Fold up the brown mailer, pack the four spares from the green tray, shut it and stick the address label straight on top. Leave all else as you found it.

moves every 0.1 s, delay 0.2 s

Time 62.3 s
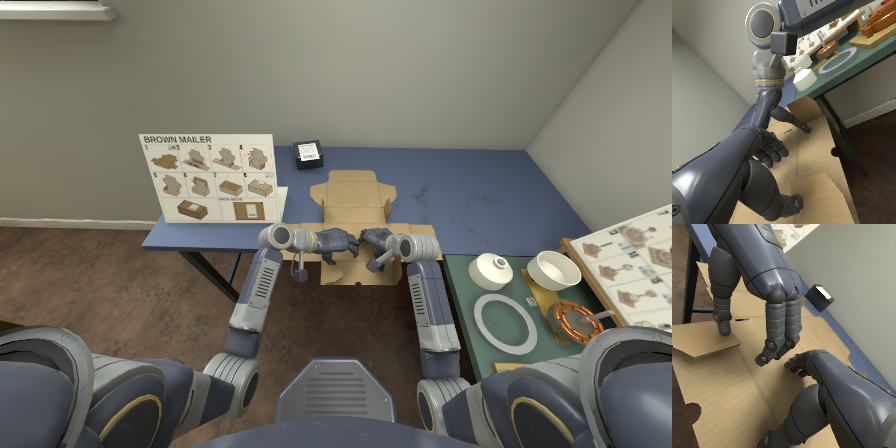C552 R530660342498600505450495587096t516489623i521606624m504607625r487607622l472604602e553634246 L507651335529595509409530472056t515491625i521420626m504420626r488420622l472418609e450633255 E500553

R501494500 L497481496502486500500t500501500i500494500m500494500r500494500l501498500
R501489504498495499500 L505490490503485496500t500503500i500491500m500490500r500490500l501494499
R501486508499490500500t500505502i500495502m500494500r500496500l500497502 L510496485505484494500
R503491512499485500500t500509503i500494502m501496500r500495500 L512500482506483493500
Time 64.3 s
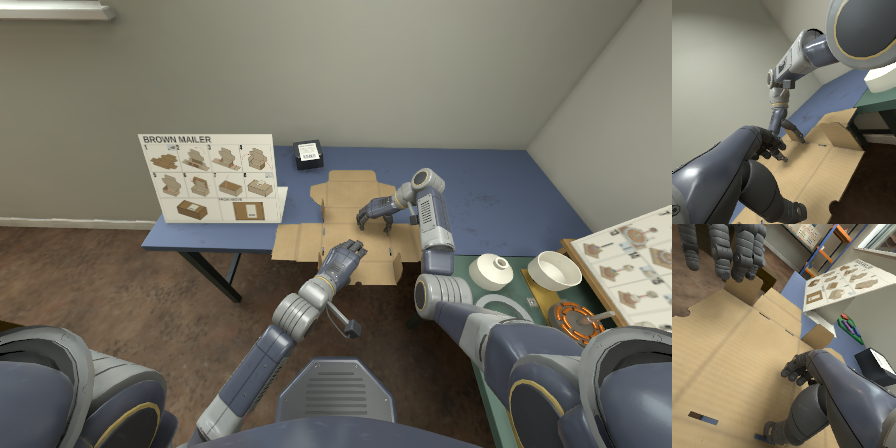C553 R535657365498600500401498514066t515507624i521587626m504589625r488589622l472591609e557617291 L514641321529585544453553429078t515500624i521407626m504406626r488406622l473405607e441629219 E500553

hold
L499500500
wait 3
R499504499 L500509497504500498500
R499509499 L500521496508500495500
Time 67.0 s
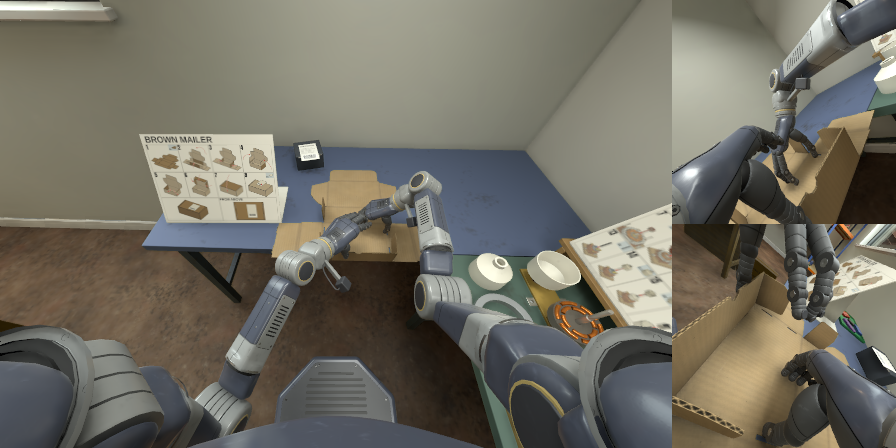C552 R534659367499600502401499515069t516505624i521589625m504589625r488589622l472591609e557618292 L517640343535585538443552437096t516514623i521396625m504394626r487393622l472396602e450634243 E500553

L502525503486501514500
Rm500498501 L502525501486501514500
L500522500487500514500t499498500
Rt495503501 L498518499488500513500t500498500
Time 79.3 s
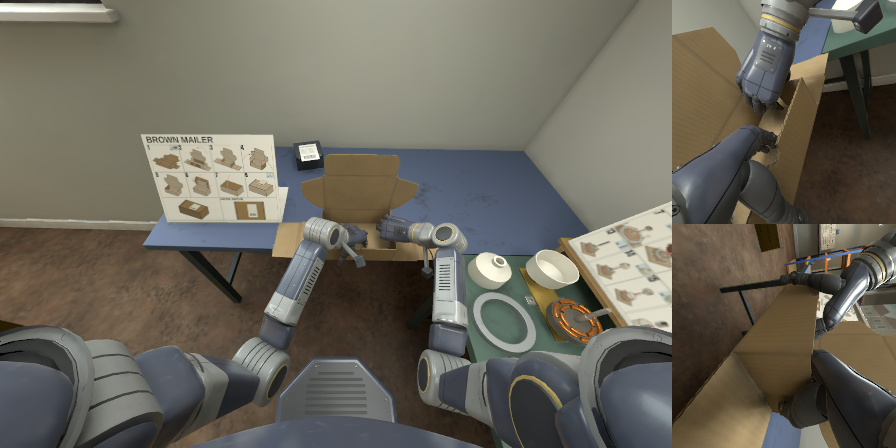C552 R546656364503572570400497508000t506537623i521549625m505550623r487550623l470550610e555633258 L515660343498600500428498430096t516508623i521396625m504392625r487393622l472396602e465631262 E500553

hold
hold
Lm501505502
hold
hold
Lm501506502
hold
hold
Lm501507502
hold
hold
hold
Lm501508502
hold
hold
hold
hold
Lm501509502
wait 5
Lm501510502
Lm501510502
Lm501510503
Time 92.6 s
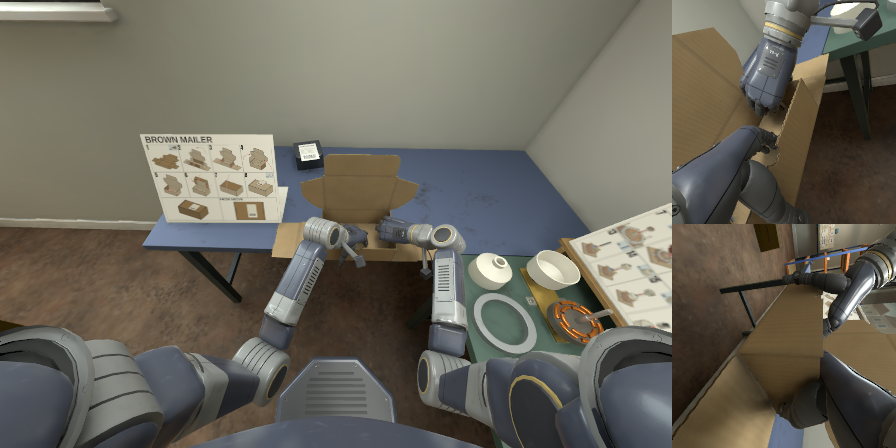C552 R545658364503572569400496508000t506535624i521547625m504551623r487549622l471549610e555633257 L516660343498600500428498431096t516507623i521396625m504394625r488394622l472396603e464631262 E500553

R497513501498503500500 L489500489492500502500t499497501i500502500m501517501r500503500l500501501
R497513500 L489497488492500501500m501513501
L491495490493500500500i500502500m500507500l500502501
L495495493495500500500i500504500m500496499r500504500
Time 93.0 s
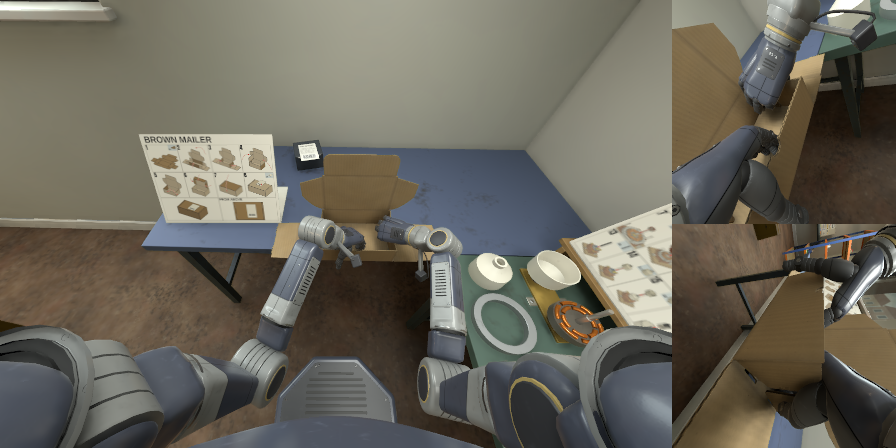C552 R545658363508572569401497516000t506536624i521546624m505549623r488549622l472550610e554634253 L512658338497600493428493431084t516504624i521399625m504408626r488398622l473400605e463631260 E500553

L499498496i500502500m500495499r500501500l500499500
L501501498498500501500r500506500l500503502
L502502499t500494501i500502501m500503500r500507500l500506503
L502502499498501500500t500497500i500506500m500502500r500503500l500504502
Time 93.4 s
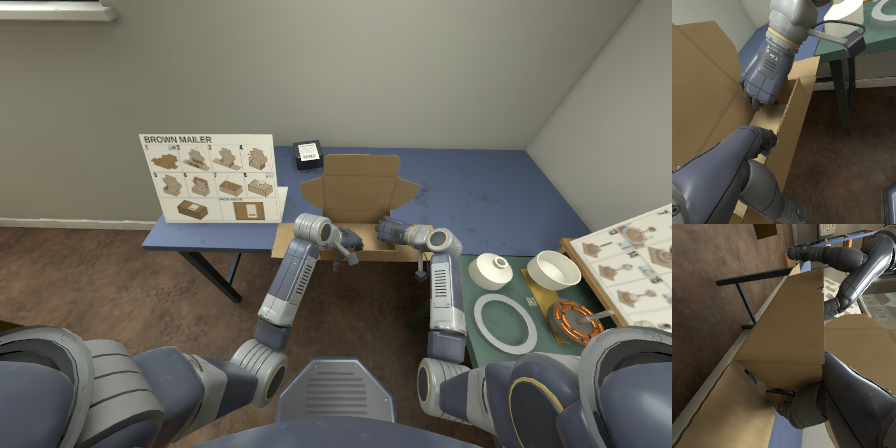C552 R545658363509572569401497516000t506536624i521546624m505549623r488549622l471550610e554634253 L511657335498599487428489431082t515503625i521403625m504407625r488401622l472401605e463631260 E500553

L502502499i500505500m500503500r500504500l500502501
L502502500499500500500t500499499r500504500l500503501
L502501500499500500500t500497499i500504500m500503500l500504502
L502501501499500500500i500505500m500504500r500504500
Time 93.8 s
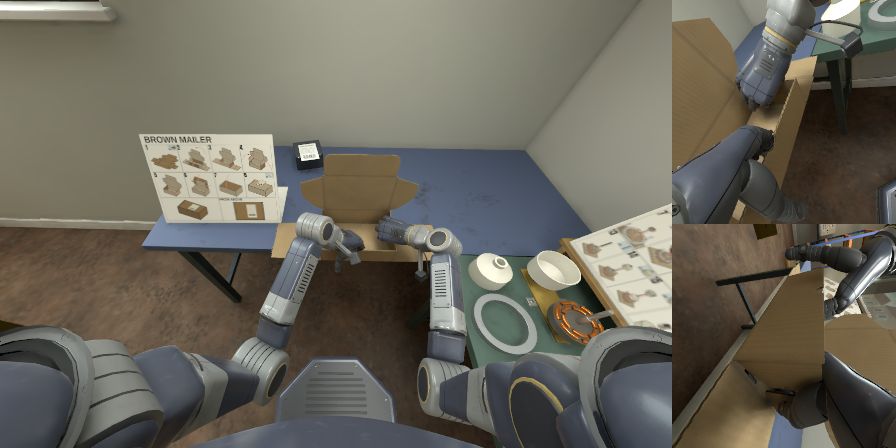C552 R545658363509572569401497516000t506536624i521546624m505549623r488549622l471550610e554634253 L512657334497599485428487432075t515499625i521408625m504410625r488407622l472406607e464631261 E500553

L502501502498500500500t500495500m500505500r500504500l500505501
L502501502t500494500i500505500m500505500r500504500l500504500
L502501503499500500500t500494500i500505500m500505500r500504500l500502500
L502501503499500500500t500495500i500505500m500505500r500504500l499499499
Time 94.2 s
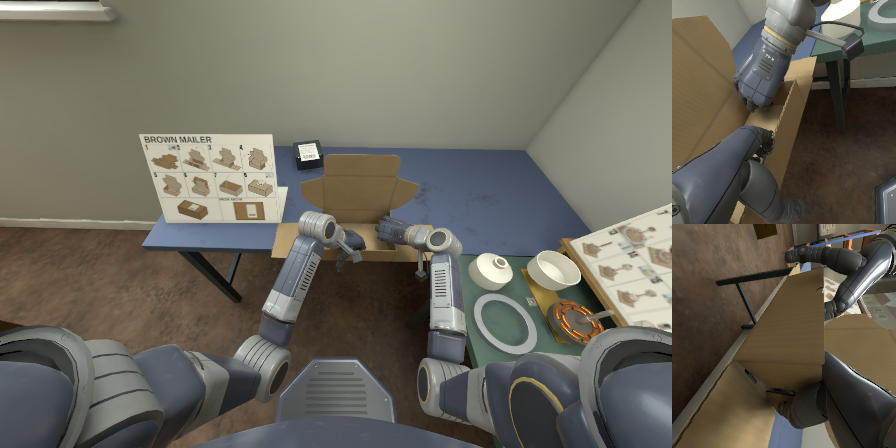C552 R545658363509572569401497516000t506536624i521546624m505549623r488549622l471550610e554634253 L513657335497598483428486432066t515495624i521413625m504415625r488413622l473414610e465630262 E500553

L502501503t500495500i500505500m500505500r500505500l499499498
L501501503498500500500t500495500i500505500m500504500r500505500l499503498
L501501503t500495500i500505500m500505500r500505500l500505498
L502501503t500496500i500505500m500504500r500505500l500502499
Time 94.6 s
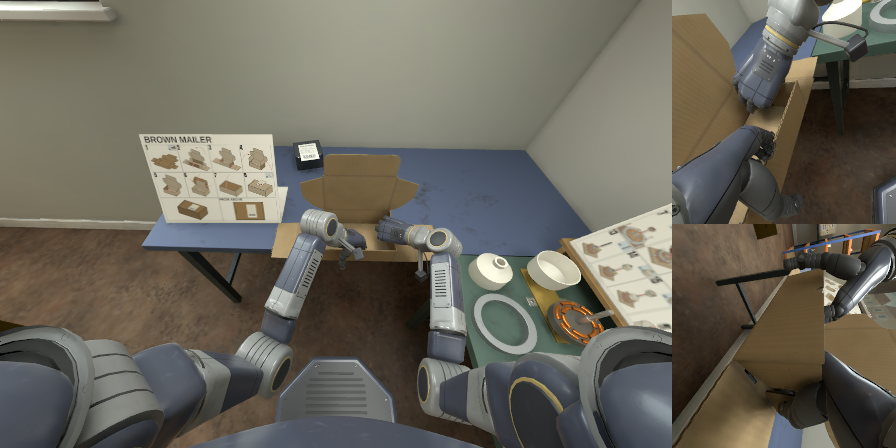C552 R545658363509572569401497516000t506536624i521546624m505549623r488549622l471550610e554634253 L514658335497598481428485433053t515488624i521419625m504421625r488418622l473417611e466630263 E500553

L502501503499500500500t500496500i500505500m500505500r500505500l500504500
L502501503498500500500t500496500i500505500m500504500r500505500l500505500
L502501503t500496500i500505500m500505500r500506500l500506500
L502501503499499500500t500496500i500505500m499504500r500506500l500505500
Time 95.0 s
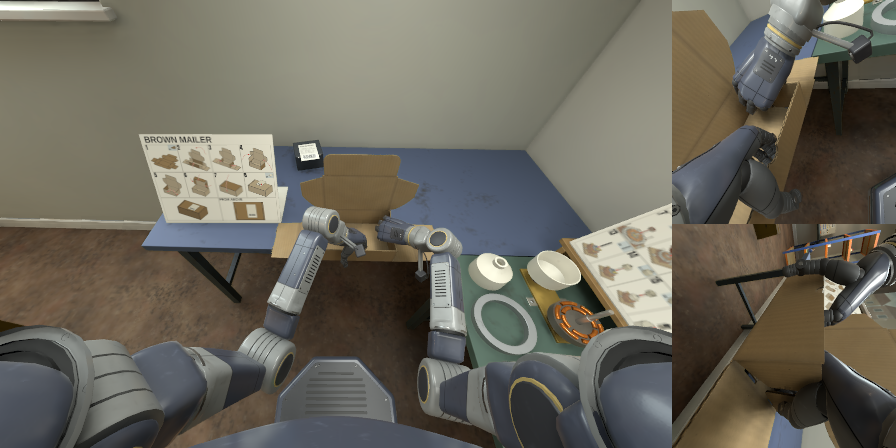C552 R545658363509571569401497516000t506536624i521546624m505549623r488549622l471550610e554634253 L515658337497598479428483433042t515483624i521425625m505426625r488424622l473422609e467629265 E500553

L502501503499499500500t500496500i500505500m499505500r500506500l500505500
L502501503498500499500t499500500i500502500m500501500r500505500l500505500
L502500503t500491499i500504499m500502499r500505500l500505500
L502501503499500500500t501481496i500508498m500503499l500503500
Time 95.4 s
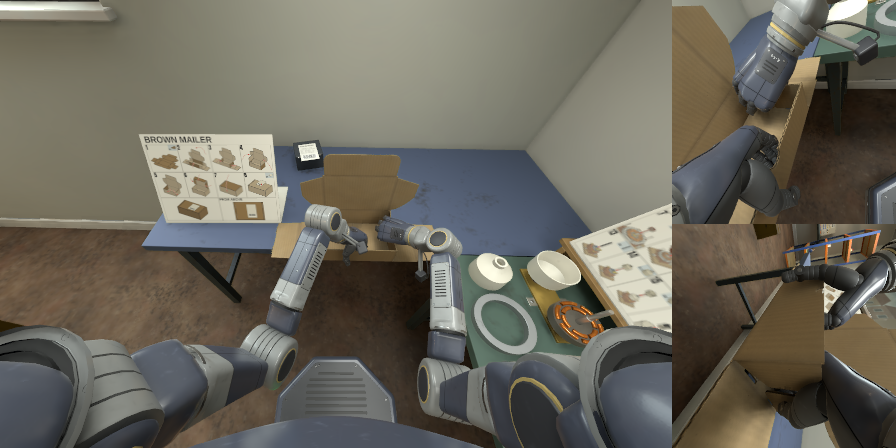C552 R545658363509571569401497516000t506536624i521546624m505549623r488549622l471550610e554634253 L516658337497597477428482433033t515479624i521431626m504432625r488431622l473429609e468628267 E500553

L502501504498500501500t502472492i500513496m500506498
L503501504t502477492
L503501503498500500500t502482492i499513495m501505497
R497513500498499500500 L503501503m500503499
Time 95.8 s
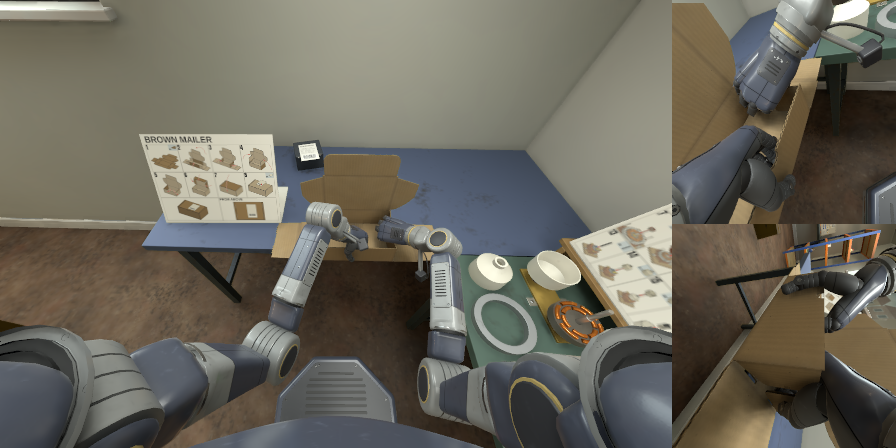C552 R545658363509571569401497516000t506536624i521546624m505549623r488549622l472550610e554634253 L516658338497597475428481433012t516464621i521438624m504436624r488435622l473433609e469627268 E500553

R497513500499499499500 L503500503t501479492i500516495m500507499r500505500l500506500
R497513499501499499500 L503500503t501478491i500515495r500506500
R497512499504499498500 Lt501476490i500515495m500506499r500506500l500506500
R497512499505499498500 Lt500476490i499515494m500504499r500505500l500504500
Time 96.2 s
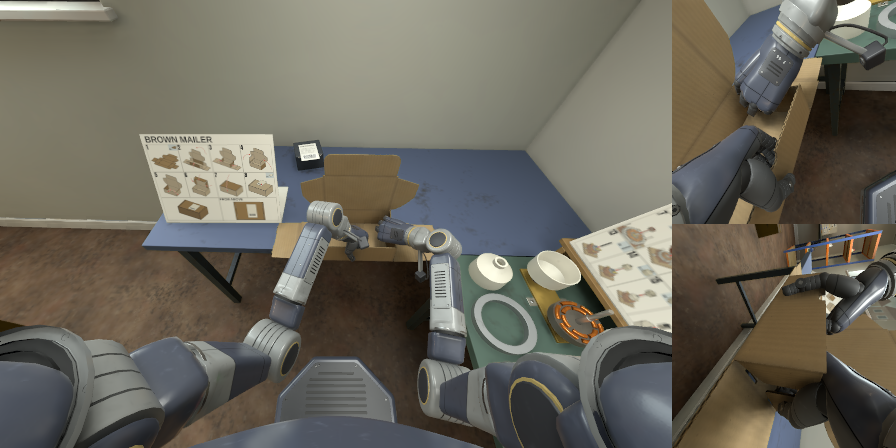C552 R545658363510570571401498516000t506536624i521546624m505549623r488549622l471549610e554634253 L517658339497597474429480433007t517464621i521441623m504442622r488438622l472436609e470627269 E500553

R496511499504499498500 Lt500478491i500514495m500503500l500503500
R497511499503499499500 Lt500480493m500501501
Lt499482494i500512496m500499501
Lt498485495i500509497m500498501
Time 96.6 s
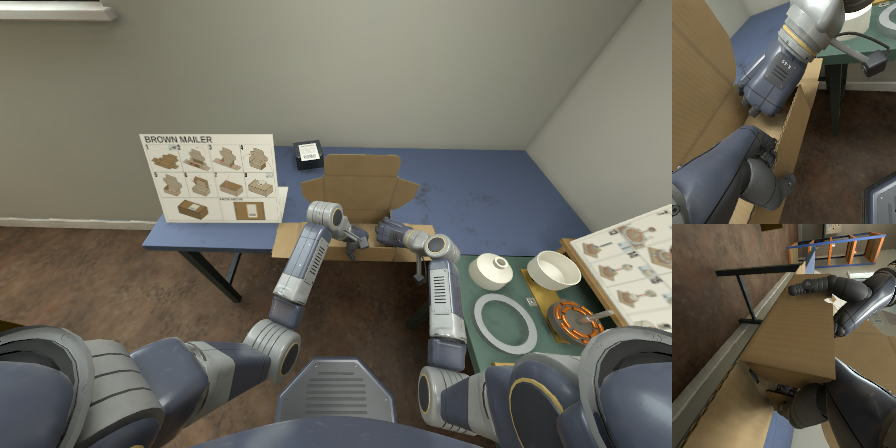C552 R545658363511565575401499516000t507536624i521547624m505549623r488549622l472549609e554634250 L517658339498597474429480433004t517464622i520442624m504447622r488444622l472441609e470627269 E500553

Lt497489497i500507498m500497501
Lt498492498i500505498
Lt499496499i500503499m500499500
R497511500 Lt500499500i499500500m500501500
Lt500501500i500498500m500500499r500498500l500498500
Lt500501500i500497500m500498500r500496500l500496500
L502496501501501501500t500502499i500496500m500496500r500495500l500495500
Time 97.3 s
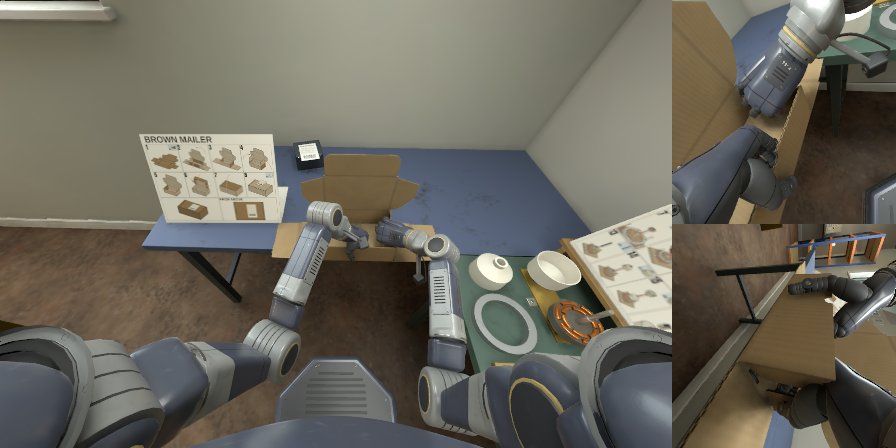C552 R545658363511565575401499516000t507536624i521547624m505549623r488549623l472549609e554634250 L517658339498597475429481433009t517467623i520441624m504445623r488444622l472442609e470627269 E500553

R498511500 L501489500504501501500t499509501i500489501m500487502r500488500l500486500
L499477499508501500500t498521501i500481501m500478502r500478500l499483501
L497467498511500500500t498527501i500475501m500474502r500472500l499475500
L494462498512500500500t499527500i500473500m500474501r500476500l500475497
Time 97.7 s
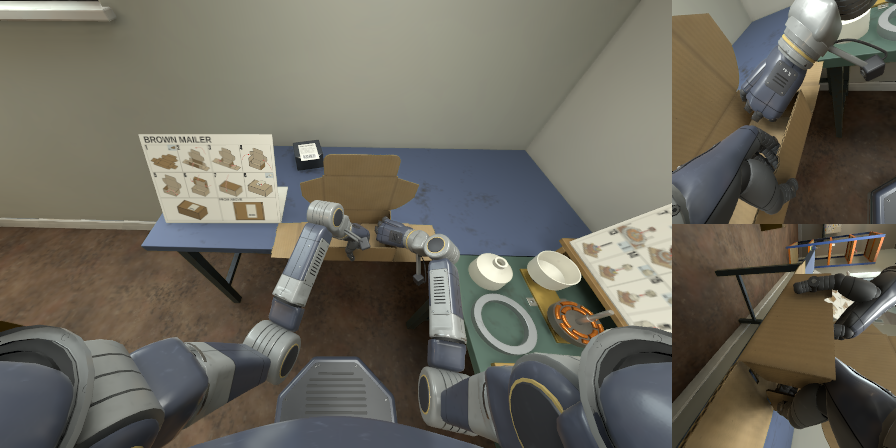C552 R545658363511565575401499516000t507536624i521547624m505549623r488549623l472549609e554634249 L517655339497598479428484432023t517473623i520433625m504436624r488435622l472431609e469627268 E500553

L491461497511500499500t500521500i500474499m500476501r500477500l500478493
L481472493511499496500t500517499m500479500r500484499l502488494
L469488488511497493500r500489499l501493496
L461501484511496491500i500498499r500493499l500493497
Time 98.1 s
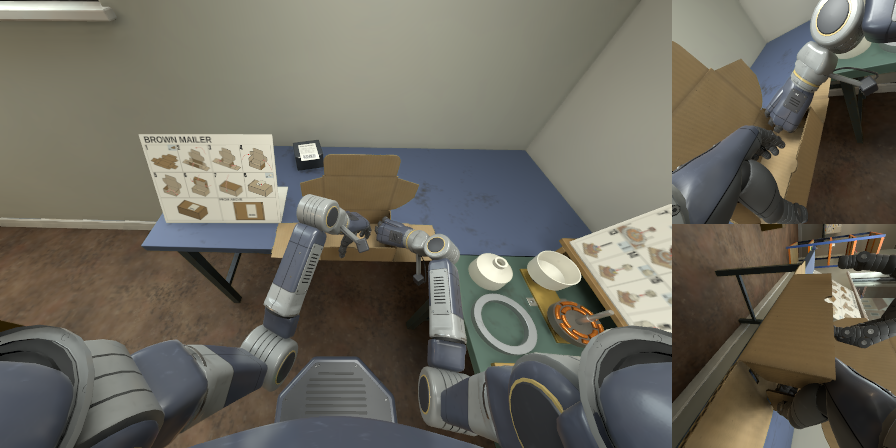C552 R545658363511565575401499516000t507536624i521547624m505549623r488549623l472549609e554634249 L514639339499600497428498431089t515505624i521398625m504403626r488402623l472403606e468628266 E500553

L457505482512496490500r500496500
L457507482512496490500
L457507483512496489500
L458508484511496489500l500500501
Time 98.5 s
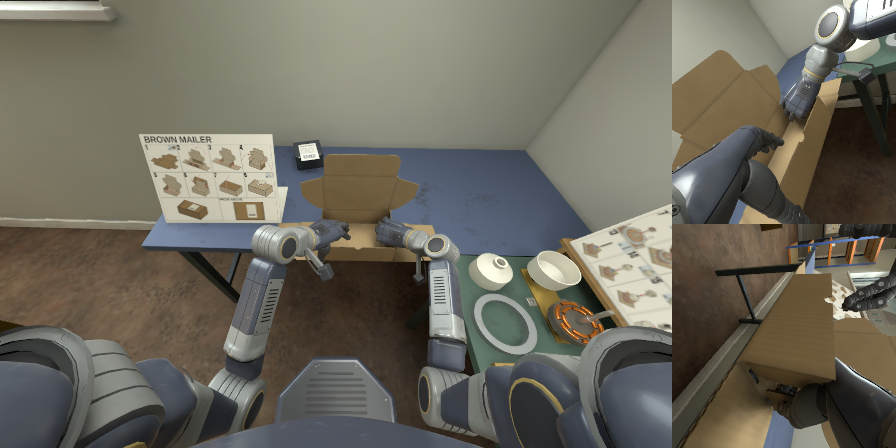C552 R545658363511565575401499516000t507536624i521547624m505549623r488549623l472549609e554634249 L500638333511599513432517428096t515512623i521397625m504394625r488393622l472397603e454634249 E500553

L459508484511496489500l500501501
L459508485511496490500l500500501e473479447
L458509485510496491500
L455512487507497494500
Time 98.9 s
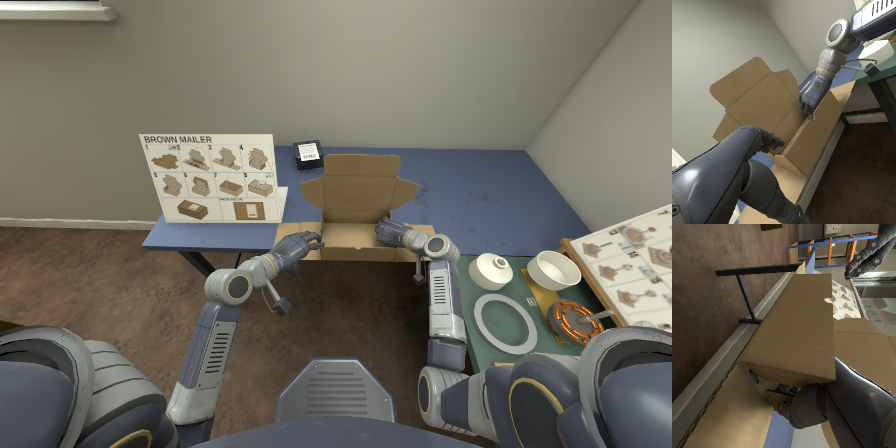C552 R545658363511565575401499516000t507536624i521547624m505549623r488549623l472549609e554634249 L480641326527590534443543430096t515512623i520398625m504394625r488393622l472396603e439630223 E500553

L452514488
L453516489501500499500
L456517489501500499500
L469521493504496498500
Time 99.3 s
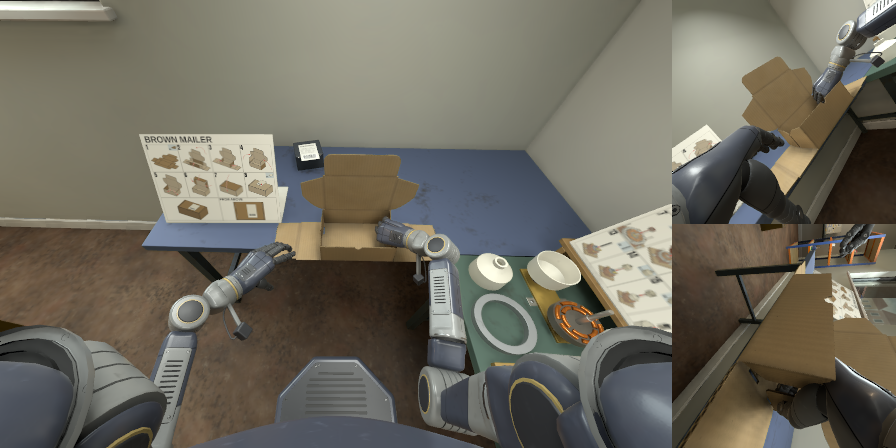C552 R545658363511565575401499516000t507536624i521547624m505549623r488549623l472549609e554634250 L460646320532585542449553432096t515512623i520398625m504394625r488393622l472397603e433622207 E500553

L487526498507491496500
L499530501510488495500
L505531503511486495500
L508532505511485495500
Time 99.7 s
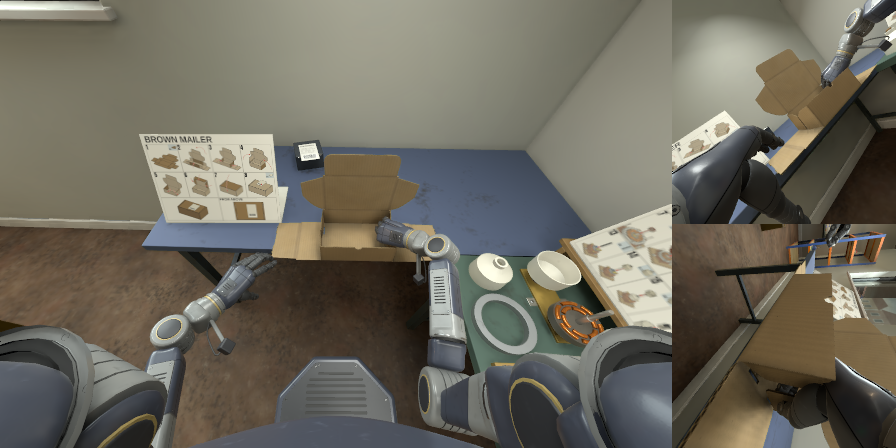C552 R545658363511565575401499516000t507536624i521547624m505549623r488549623l472549609e554634250 L450655318532579552458561433096t515512623i520398625m504394625r488393622l472397603e437620203 E500553

L509532506511486495500
L507527506510488496500
L505520505509490497500
L503512504505494498500
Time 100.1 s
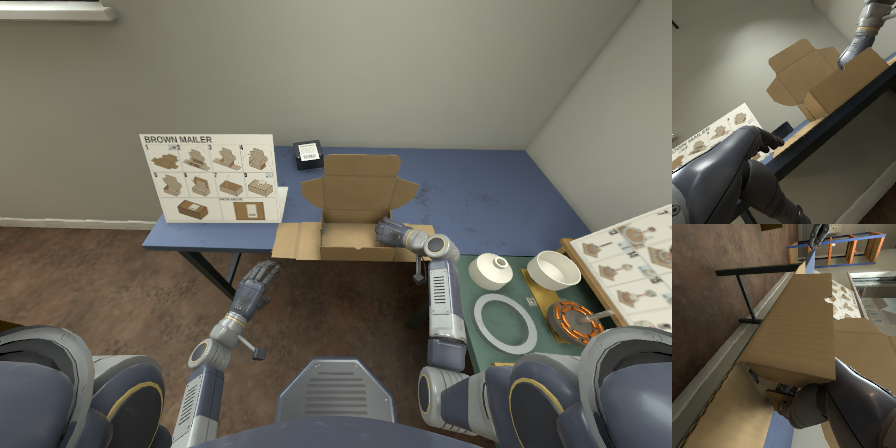C552 R545658363511565575401499516000t507536624i521547624m505549623r488549623l472549609e554634250 L452669320525567570477574437096t515512623i520398625m504394625r488393622l472397603e451622204 E500553

L501505502
hold
L500500500500500500500
hold
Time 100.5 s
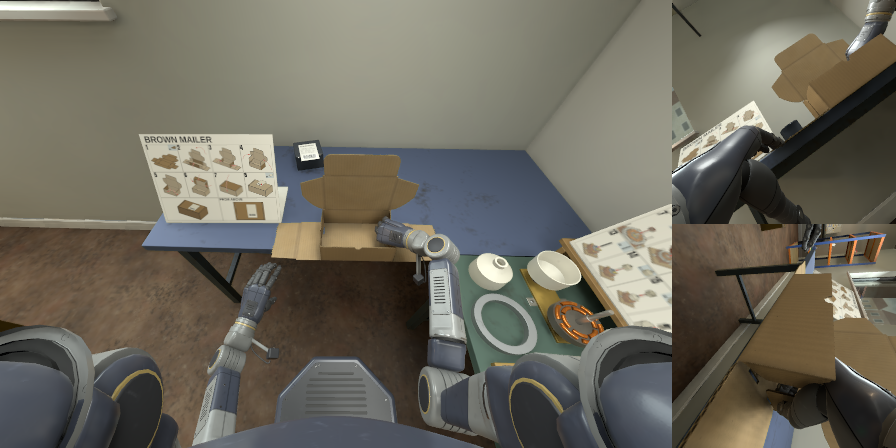C552 R545658363511565575401499516000t507536624i521547624m505549623r488549623l472549609e554634249 L453673322521561576484579441096t515512623i520398625m504394625r488393622l472397603e458623207 E500553

hold
hold
R498511500503499499500
R498511500504499499500
R498511500505499500500
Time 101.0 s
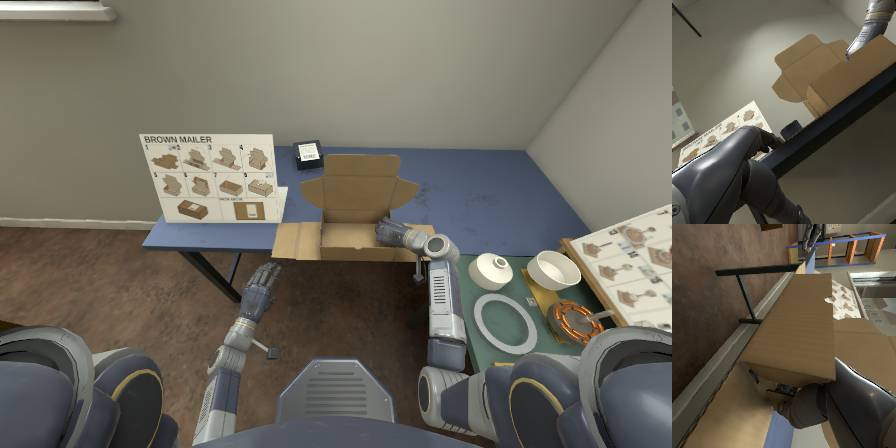C552 R545658363511565575401499516000t507536624i521547624m505549623r488549623l472549609e554634250 L453673322521561576484579441096t515512623i520398625m504394625r488393622l472397603e458623207 E500553

hold
R498511500
R498511500504498499500
hold
hold
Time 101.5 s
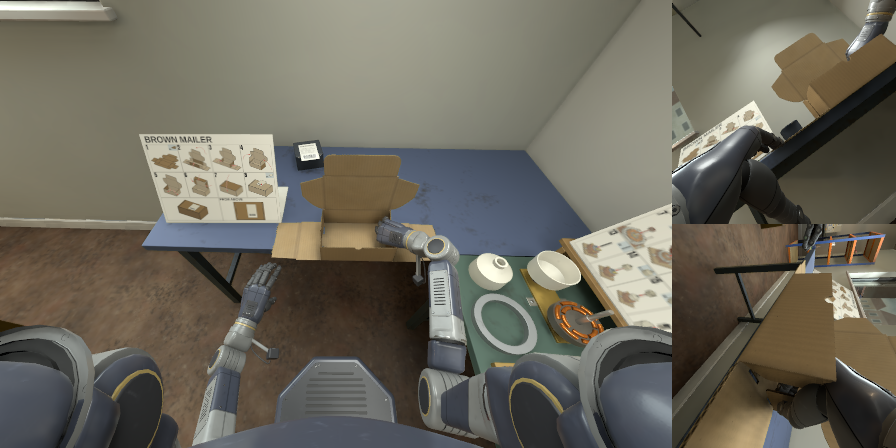C552 R545658363512564576401499516000t507536624i521547624m505549623r488549623l472549609e554634249 L453673322521561576484579441096t515512623i520398625m504394625r488393622l472397603e458623207 E500553

R498511500504499500500
R498510500
hold
R498509500
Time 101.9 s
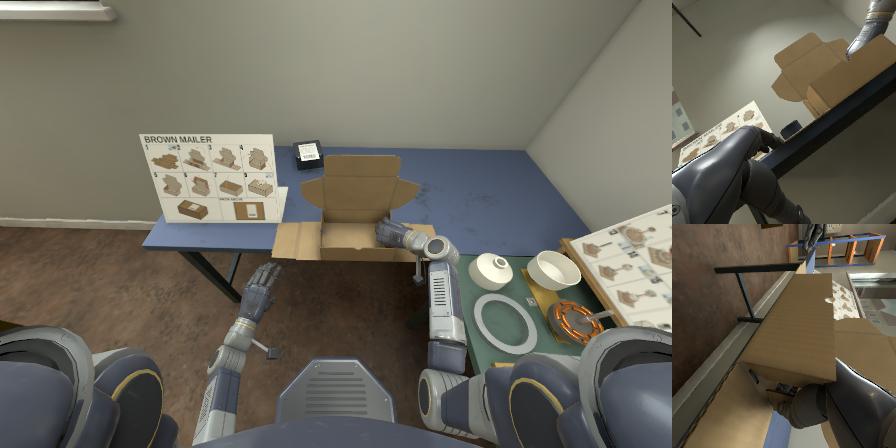C552 R545658363512564576401499516000t507536624i521547624m505549623r488549623l472549609e554634249 L453673322521561576484579441096t515512623i520398625m504394625r488393622l472397603e458623207 E500553

R498508500
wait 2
R498508501
R498507501505499499500
R498507501507499499500
R498507502507499500500
R499507503507499500500
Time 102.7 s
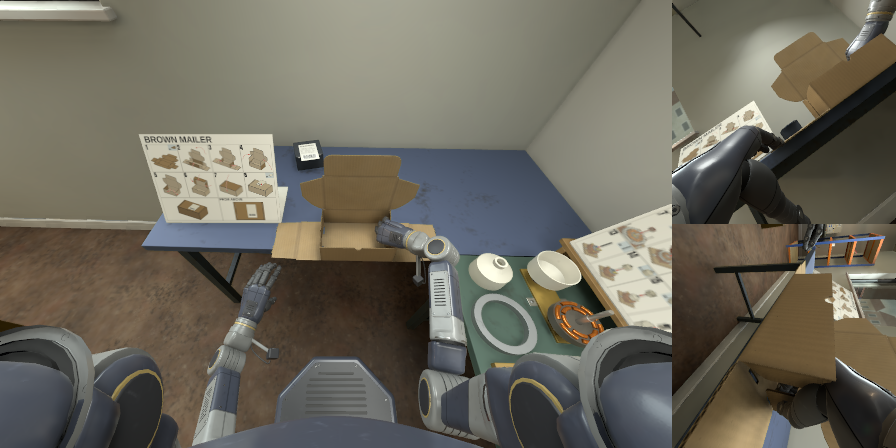C552 R545657363512563577401499516000t508536624i522547625m505549623r488549623l472549609e554634248 L453673322521561576484579441096t515512623i520398625m504394625r488393622l472397603e458623207 E500553

hold
R499508503505499499500
hold
hold
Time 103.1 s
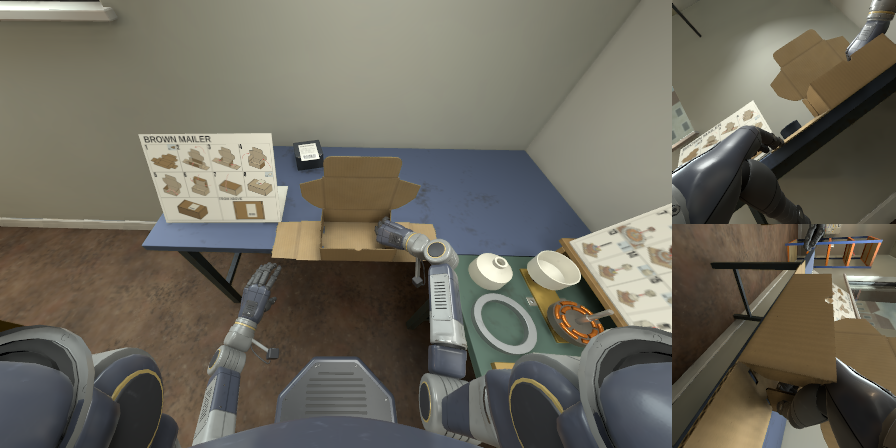C552 R545657363511560579401498516000t508536624i522548625m505549623r488549623l472549609e554634247 L453673322521561576484579441096t515512623i520398625m504394625r488393622l472397603e458623207 E500553

R499509503503499500500
R499510503501499500500
R499512503499499499500
R499513502498499499500
R499512501498499500500
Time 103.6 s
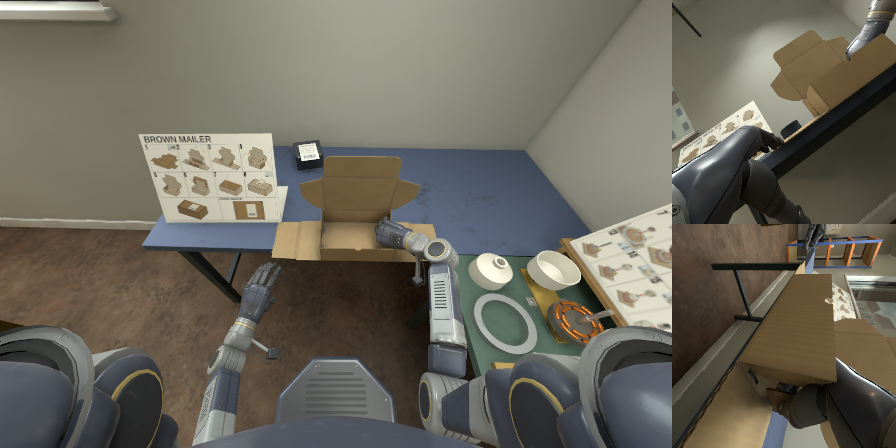C552 R545657363511561579401498516000t508536624i522548625m505549623r488549623l472549609e554634248 L453673322521561576484579441096t515512623i520398625m504394625r488393622l472397603e458623207 E500553

R499512500499499500500
hold
hold
L501511504502498500500
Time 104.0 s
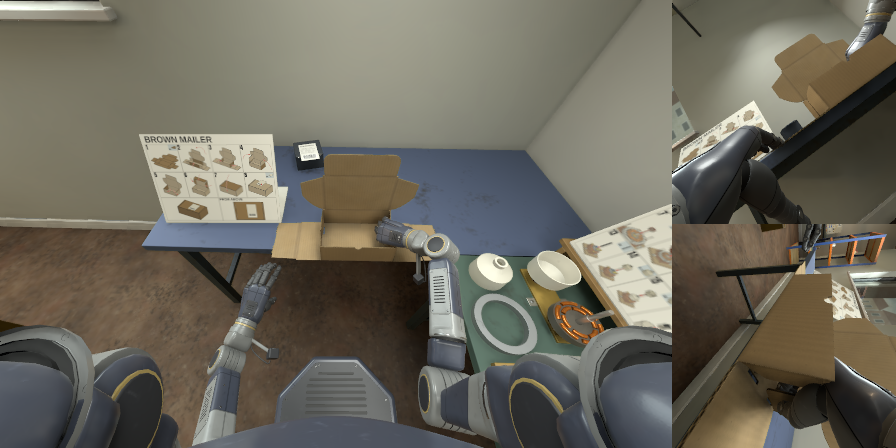C552 R545658363511566574401499516000t507536624i522548625m505549623r488549623l472549609e554634250 L453673322521561576484579441096t515512623i520398625m504394625r488393622l472397603e458623207 E500553

L503521509504496499500
L504524516504495499500
L503521521504496499500
L502509523
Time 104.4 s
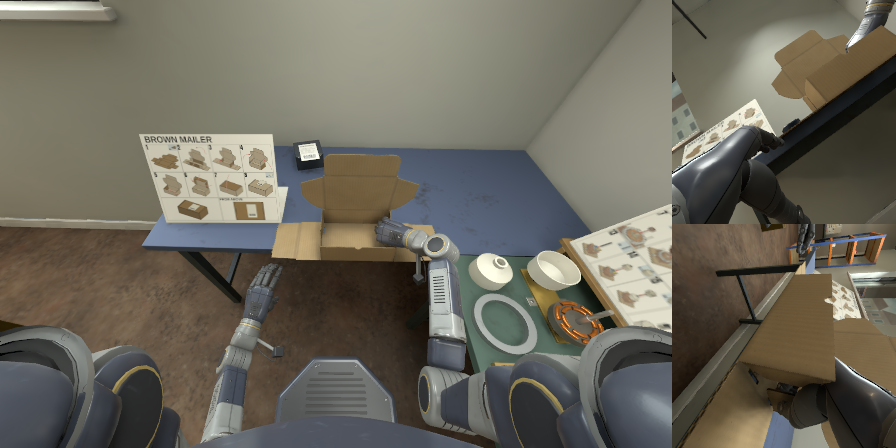C552 R545658363511566575401499516000t507536624i522548625m505549623r488549623l472549609e554634250 L454678324518558579487581443096t515512623i520398625m504394625r488393622l472397603e459625211 E500553

L501494521499501500500
L501477513497504501500
L501463505496506501500
L503456501495507501500
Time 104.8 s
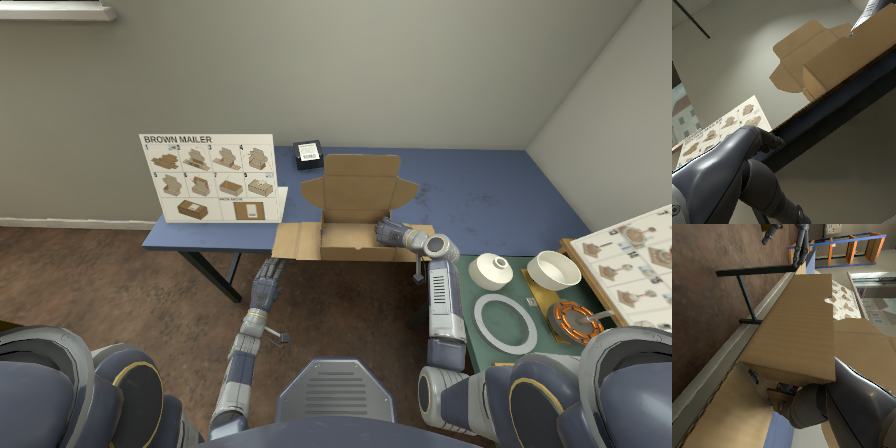C552 R545658363511565575401499516000t507536624i522548625m505549623r488549623l472549609e554634249 L455679333518557580488582444096t515512623i520398625m504394625r488393622l472397603e458629219 E500553

L506455501494508502500
L511456501492510503500
L516458501490512504500m500498499
L521461503489513505500
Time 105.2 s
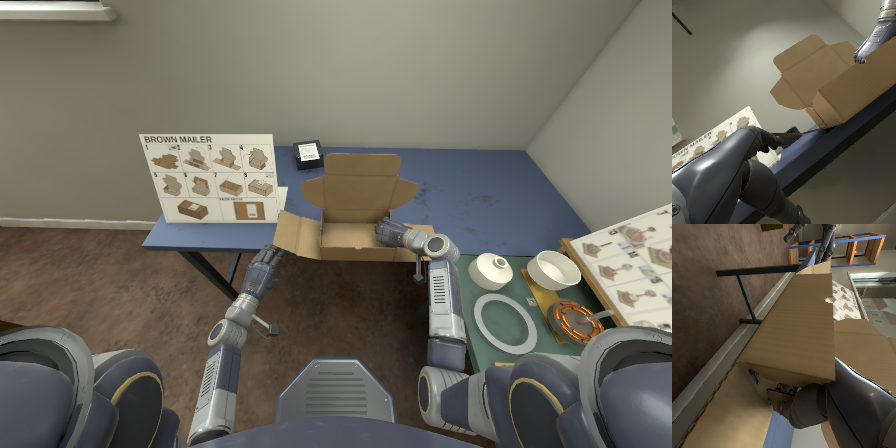C552 R545658363511565575401499516000t507536624i522547625m505549623r488549623l472549609e554634250 L457661334525564573479577439096t515512623i520398625m504395626r488393622l472397603e455626212 E500553

L524466506490514505500
L525471508491515505500i501495498
L525476509491516505500t500496501i501498499m500505500r500504500l500501501
L523483512493516504500t500493502i501500500m500503501
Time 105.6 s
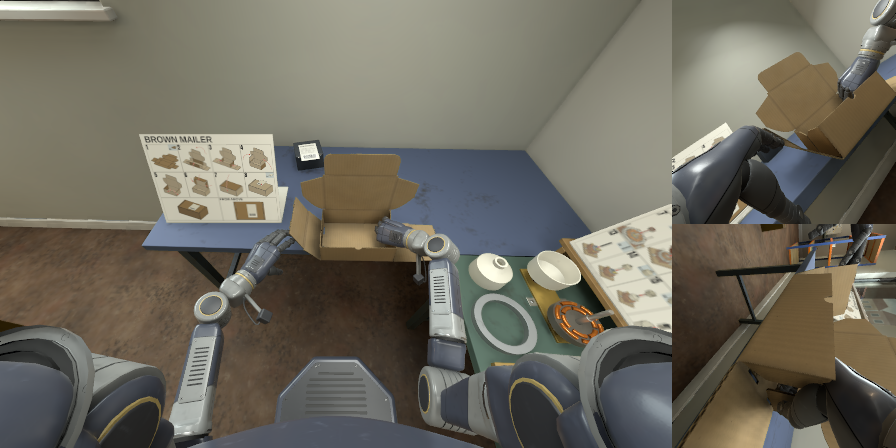C552 R545658363511565575401499516000t507536624i522547625m505549623r488549623l472549609e554634250 L466646334532576557461565435096t515512623i520399626m504393625r488393622l472397603e446627213 E500553

L522488514495517504500t500482504i501506501m500508501r500506500l500503502
L522492516496518503500t500473504i500511502m500509501
L521494517497518503500t500479503i500507501r500506500l500505502
L520497517499518504500t501477500i500508500m500507500
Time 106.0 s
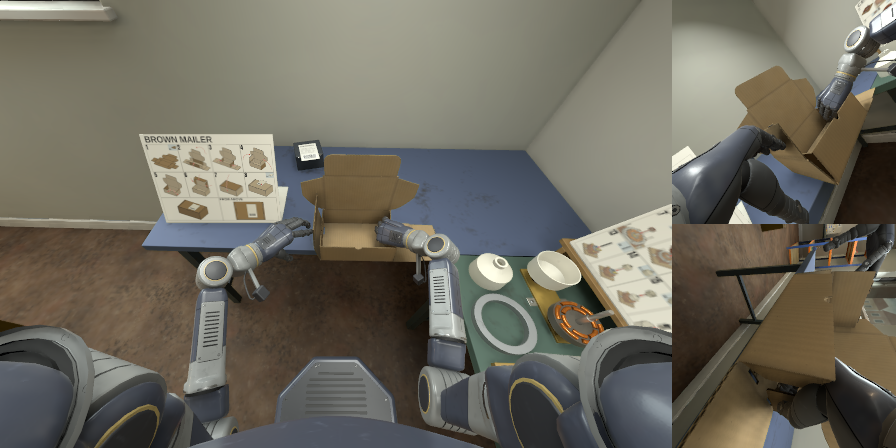C552 R545658363511565575401499516000t507536624i522547625m505549623r488549623l472549609e554634250 L476638339539583540441556442082t515501626i520407628m504399626r488398622l472399604e448633231 E500553

L519500517501518505500t501483499i501504499m500505500r500504500l500502501
L519504517502518505500t501486498i501501498m500504500r500503500
L519506518503518505500t501486495i501502497m500511499r500504500l499500500
L518508518503518507500t500499497i501496497m500507499
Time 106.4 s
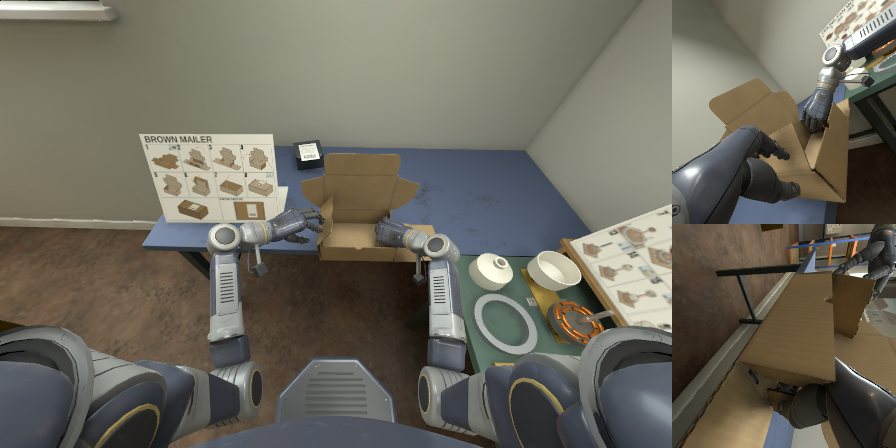C552 R545658363511565575401499516000t507536624i522548625m505549623r488549623l472549609e554634250 L484637346544585529425552460041t516473627i520426629m504408626r488404622l473406607e453634252 E500553

L516509517504516508500t499504498i501501497m500515499r499516500l500513503
R499512500 L513511515505515510500t498519500i501492499m500506500r500514500l500511502
L512511514505514511500t499514500i500495500m500506500r500513500l500512501
L510513513505511510500t496524501i500483501m500493501r500497500l500498500
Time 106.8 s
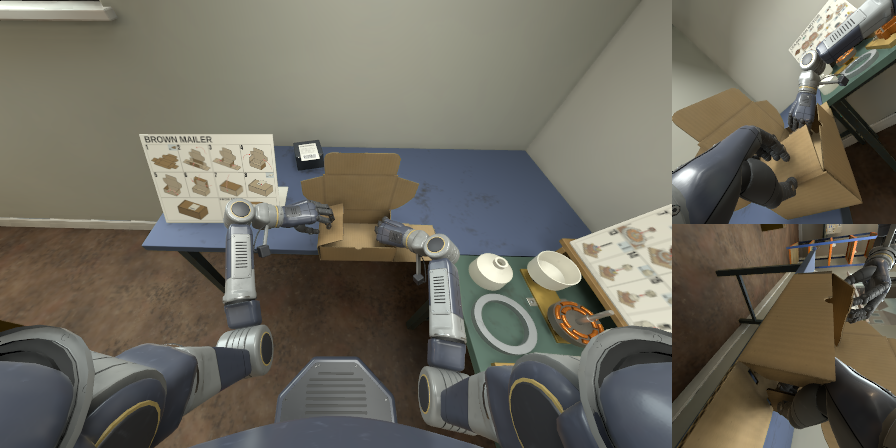C552 R545658363511565575401499516000t507536624i522547625m505549623r488549623l472549609e554634250 L491639352542588523413546484029t517469624i521430625m504421625r487415622l472413609e456630268 E500553

L508515511504508507500t493526501i500482500m500492500r500494500l500494500
L506516509502505504500t488529501i500483500
Lt486530500i500489499
Lt482531500i500495500
